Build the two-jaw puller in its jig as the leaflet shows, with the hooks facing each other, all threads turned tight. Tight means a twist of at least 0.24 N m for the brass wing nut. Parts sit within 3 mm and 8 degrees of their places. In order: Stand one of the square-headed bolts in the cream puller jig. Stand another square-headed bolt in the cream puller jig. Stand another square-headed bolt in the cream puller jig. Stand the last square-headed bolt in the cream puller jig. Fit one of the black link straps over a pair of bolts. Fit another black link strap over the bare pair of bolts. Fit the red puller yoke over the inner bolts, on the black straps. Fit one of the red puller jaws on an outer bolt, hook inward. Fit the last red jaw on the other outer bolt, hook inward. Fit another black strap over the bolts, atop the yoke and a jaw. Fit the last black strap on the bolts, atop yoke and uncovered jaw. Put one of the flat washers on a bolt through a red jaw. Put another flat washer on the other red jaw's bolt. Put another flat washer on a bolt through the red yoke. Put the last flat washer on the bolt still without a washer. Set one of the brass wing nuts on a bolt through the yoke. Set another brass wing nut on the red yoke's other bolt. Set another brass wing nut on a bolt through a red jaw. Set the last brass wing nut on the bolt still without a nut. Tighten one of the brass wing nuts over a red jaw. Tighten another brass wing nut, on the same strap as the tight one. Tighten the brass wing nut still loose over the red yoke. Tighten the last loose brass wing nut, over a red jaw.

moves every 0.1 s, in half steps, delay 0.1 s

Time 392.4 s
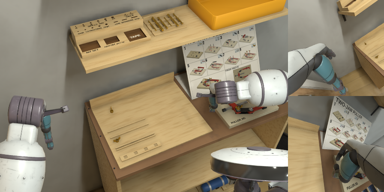C546 R567772502497600506523495597005t524540634i527577635m509554592e681718476 L414714426500600500539500408119t522514652i530370654m506370654e414724308

R390500493499520499500e361478552
R390500493499520499500e361458537
R390500495499518499500e360440522
R391498500500518500500e365440511
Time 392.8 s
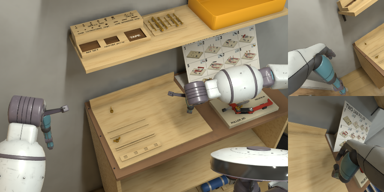C546 R546772501498600505536496593005t524540634i527577635m509554592e651709484 L414714426500600500539500408119t522514652i530370654m506370654e414724308

R392500501500520500500e366448502
R392498504499520501500e366454494
R391498505497518500500e370478492
R391498505499518501500e372482485
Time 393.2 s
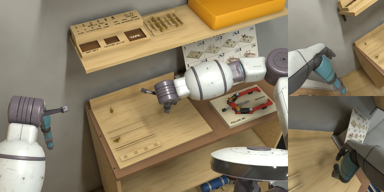C546 R520772502500600503551498586005t524540634i527577635m509554592e622700484 L414714426500600500539500408119t522514652i530370654m506370654e414724308

R392502507500520500500e370478475
R391498508500520500500e375488471
R391500508500518500500e377510471
R391498508500518503500e384522470
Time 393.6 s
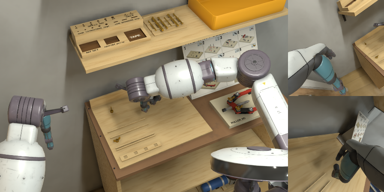C546 R496772504500600502563499577005t524540634i527577635m509554592e594699478 L414714426500600500539500408119t522514652i530370654m506370654e414724308

R392500507500518503500e383526463
R392500507501518501500e383546460
R395502507500518500500e380570457
R397502508500518500500e378564443
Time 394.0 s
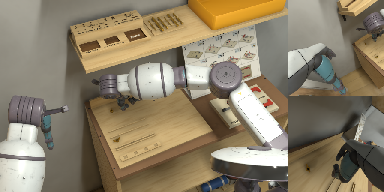C546 R476772505500600500572500569005t524540634i527577635m509554592e568709469 L414714426500600500539500408119t522514652i530370654m506370654e414724308

R415514507500516500500
R449528505501510501500
R480536503
R497520503
